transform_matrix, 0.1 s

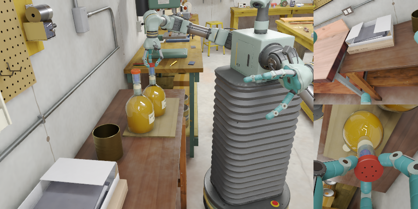R 538 -197 316, 6 -2 -100, 88 -48 7, 36, tips 0 -21 144, 24 15 145, -24 15 146. L 343 516 416, 97 -6 -25, -5 -100 7, 142, tips 0 82 147, 71 -41 147, -71 -41 147. Base. Camera 788 1138 740, -17 -88 -45, -97 22 -6
right matrix: 0.477 0.877 0.062 0.538 0.879 -0.477 -0.023 -0.197 0.009 0.065 -0.998 0.316; gripper: 0.036; thumb: 0.000 -0.021 0.144; index: 0.024 0.015 0.145; middle: -0.024 0.015 0.146
left matrix: 0.249 -0.045 0.968 0.343 0.058 -0.996 -0.062 0.516 0.967 0.072 -0.245 0.416; gripper: 0.142; thumb: 0.000 0.082 0.147; index: 0.071 -0.041 0.147; middle: -0.071 -0.041 0.147
base: 0.000 0.000 0.000

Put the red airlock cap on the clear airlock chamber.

right matrix: 0.477 0.877 0.053 0.539 0.879 -0.477 -0.025 -0.198 0.004 0.058 -0.998 0.314; gripper: 0.021; thumb: 0.000 -0.011 0.140; index: 0.010 0.006 0.139; middle: -0.009 0.006 0.139
left matrix: 0.250 -0.045 0.967 0.344 0.057 -0.996 -0.061 0.516 0.967 0.071 -0.246 0.416
